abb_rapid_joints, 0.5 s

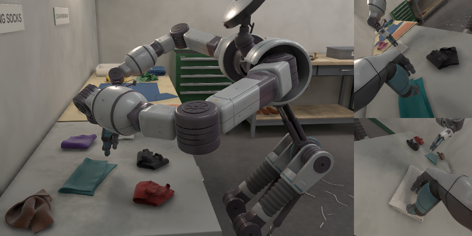R joints -36 118 39 91 146 -55 -93, 669 -396 836, 0 0 -100, 0 100 0, 49, tips 21 23 153, 30 93 155, 5 92 155. L joints 107 46 -80 96 112 -70 -59, 694 109 892, -1 0 -100, 24 97 0, 45, tips 21 -26 153, 30 -90 155, 6 -91 155. Torso joints 393. Base. Camera 586 1332 1394, -12 -95 -30, -99 12 1
T_ROB_R: MoveAbsJ [-35.8,118.2,39.2,91.4,145.7,-54.5,-93.0], vmax, fine, tool0;
T_ROB_R: g_MoveTo 48.8;
T_ROB_R: Set_thumb [20.9,23.3,153.2];
T_ROB_R: Set_index [29.8,92.7,154.5];
T_ROB_R: Set_middle [5.3,92.4,154.8];
T_ROB_L: MoveAbsJ [106.5,45.7,-80.1,96.3,111.7,-70.4,-59.4], vmax, fine, tool0;
T_ROB_L: g_MoveTo 44.6;
T_ROB_L: Set_thumb [21.2,-25.5,152.9];
T_ROB_L: Set_index [30.0,-90.5,154.7];
T_ROB_L: Set_middle [5.5,-90.6,154.6];
Set_torso [393.1];
Set_base [0.0,0.0,0.0];

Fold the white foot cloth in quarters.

T_ROB_R: MoveAbsJ [-37.3,118.7,39.5,91.3,146.0,-53.3,-93.5], vmax, fine, tool0;
T_ROB_R: g_MoveTo 27.9;
T_ROB_R: Set_thumb [22.0,40.9,150.2];
T_ROB_R: Set_index [29.8,81.4,152.5];
T_ROB_R: Set_middle [6.4,85.9,152.6];
T_ROB_L: MoveAbsJ [106.5,45.7,-80.1,96.2,111.8,-70.4,-59.5], vmax, fine, tool0;
T_ROB_L: g_MoveTo 44.4;
T_ROB_L: Set_thumb [21.1,-25.8,152.9];
